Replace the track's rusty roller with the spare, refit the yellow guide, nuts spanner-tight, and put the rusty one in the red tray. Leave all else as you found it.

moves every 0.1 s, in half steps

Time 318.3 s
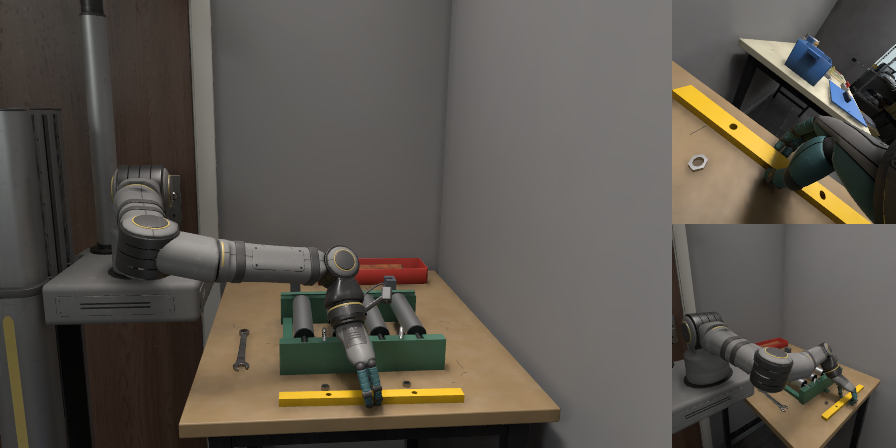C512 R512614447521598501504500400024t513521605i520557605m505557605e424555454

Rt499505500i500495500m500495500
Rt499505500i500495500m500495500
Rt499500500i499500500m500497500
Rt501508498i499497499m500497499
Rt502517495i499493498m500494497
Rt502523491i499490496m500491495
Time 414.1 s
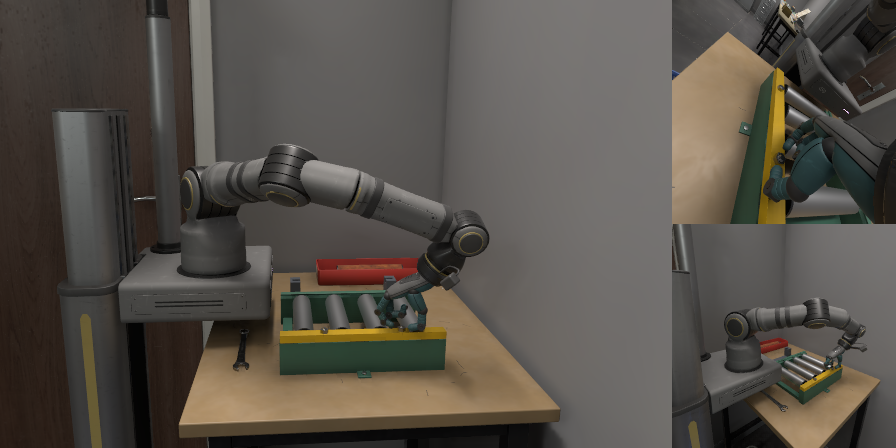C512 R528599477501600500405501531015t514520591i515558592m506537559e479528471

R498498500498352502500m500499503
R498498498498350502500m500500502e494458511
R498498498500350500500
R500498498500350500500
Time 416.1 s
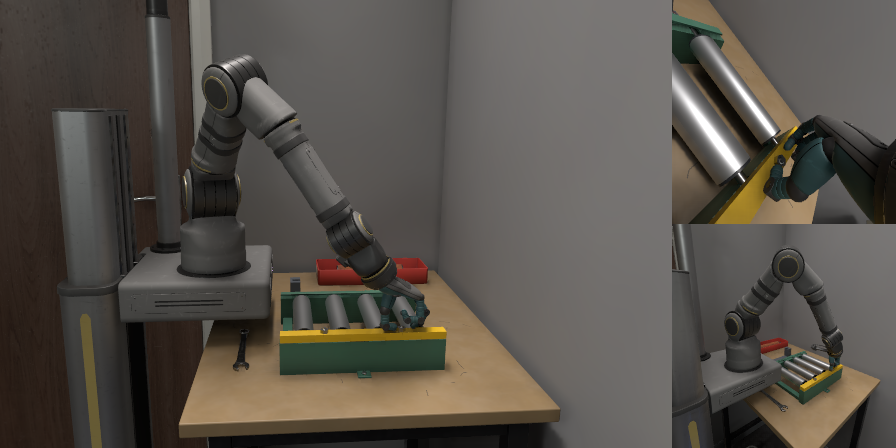C512 R529599476502600500595498532015t514520591i514558592m506537562e457492481

R496498501499354504500
R494502503499352504500
R494502503499352504500
R494502501499352504500
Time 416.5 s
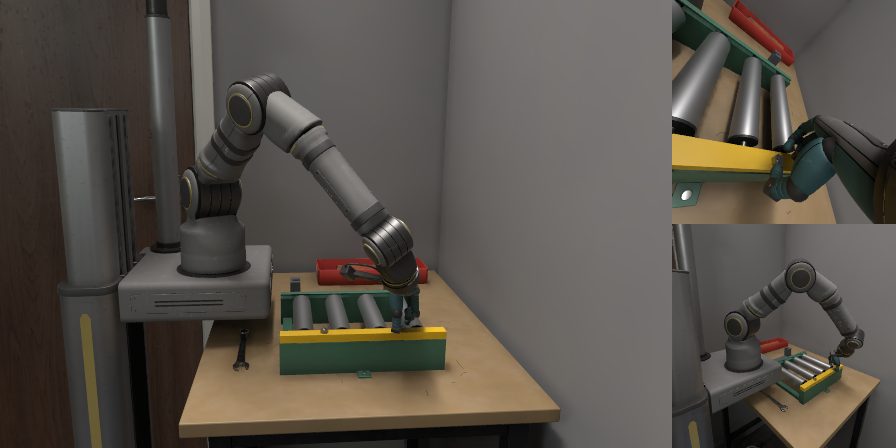C512 R529598477501600500551499586014t514520591i514558592m506537562e467501477

R496500501500352502500
R496500501500352502500
R498500502500356502500
R498498502500392502500
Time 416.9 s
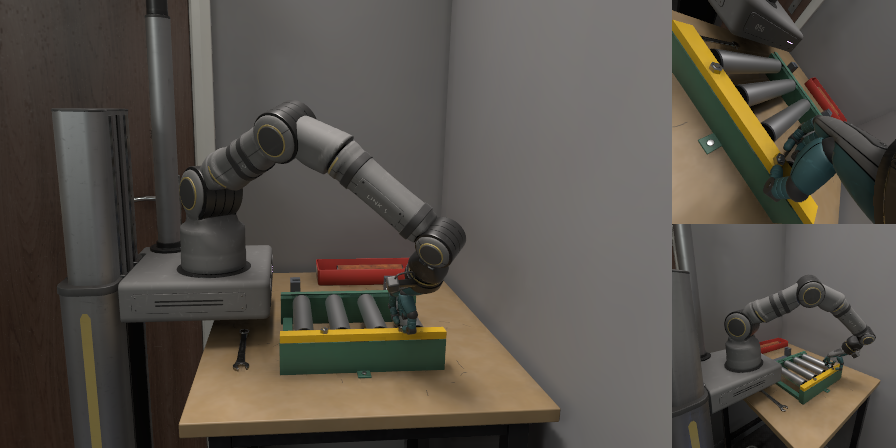C512 R528599477501600500463500593014t514520591i514558592m506537562e478512478

R500498502
hold
hold
R500500500500498500500
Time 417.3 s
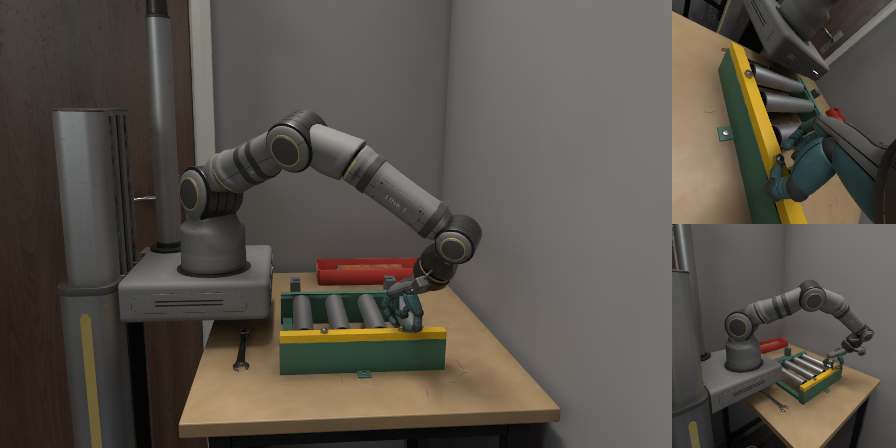C512 R528599477500600500439500579014t514520591i514558592m506537562e482514480

hold
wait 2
Rt500505500i500495500
hold
R500500500500502500500i500495500
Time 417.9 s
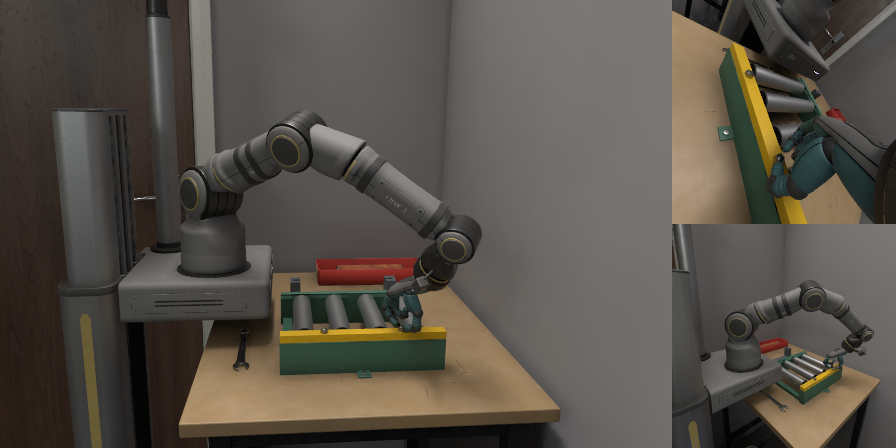C512 R528599477500600500439500579009t514524591i515554592m506537562e482514480

R500500500500504500500i501495500
Ri501495500
R502498500500504500500t501502500i501495500
R502498500498504500500t500503500i500495500
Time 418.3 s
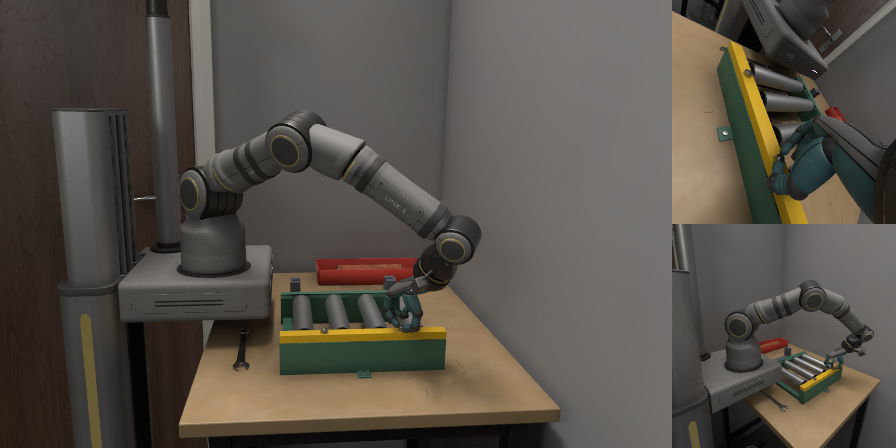C512 R528599477500600500440500580004t515526591i516549592m506537562e482514480

R502498500498506500500t500498500i500495500
R500500500t500501498i500497498
R500500500500508500500t501503498i501496497m500500499
R502500498500524500500t501505498i501495497m500500498
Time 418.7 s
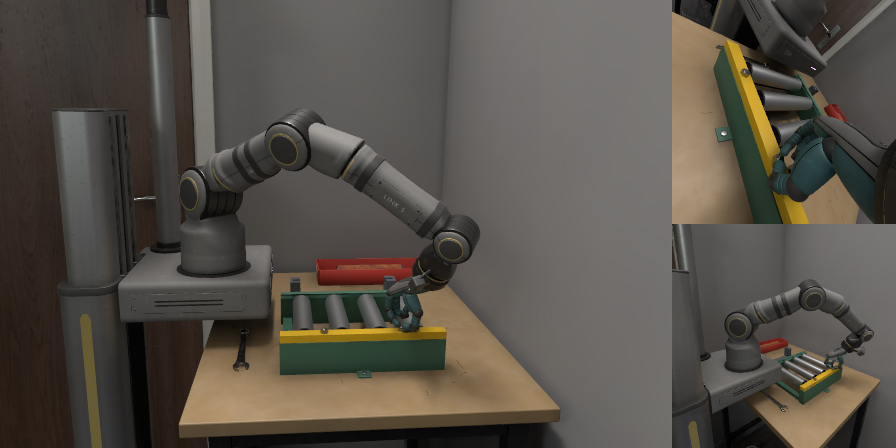C512 R528599477500600500443500582003t515526590i515548592m506537562e481514480

R502500498500550500500t500505498m500500497
R502500498500586500500t500506498i501493497
R502500498500616500500i501493496m500500498
R502500498502636500500t501507498i502492496m500500498
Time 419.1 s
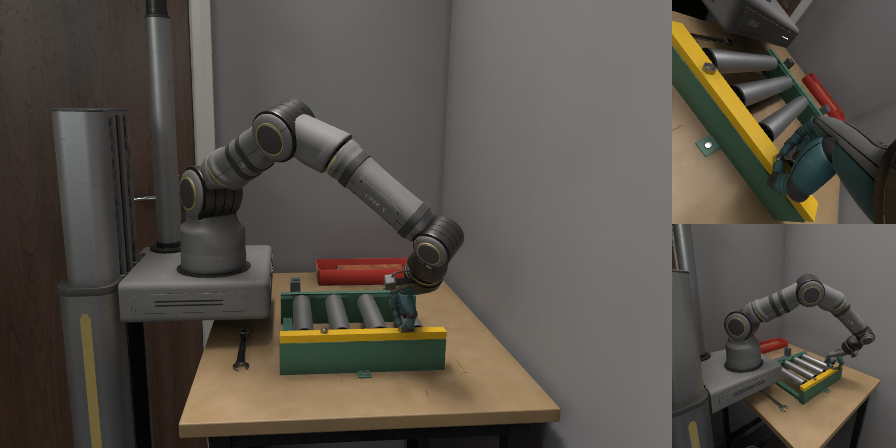C512 R529599477500600499486501599003t514526590i515548592m506537559e476510477

R501500496502644500500t501508497i502491495
R501500496502648500500
R499500496500648500500t501509496i501490494m500500499
R498500498500650500500e437432532
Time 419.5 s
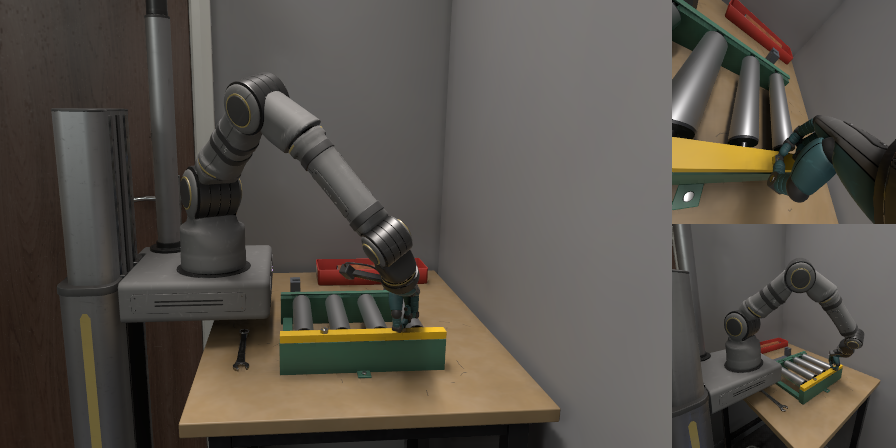C512 R529598477500600500554500584003t514526590i516547592m506537558e465499477

R498500498500642500500t501508497i501492496
R496502497500602500500t501503499i501497499
R494502499500556502500t501500499i500501500m500500501
Rt502499499i500502500
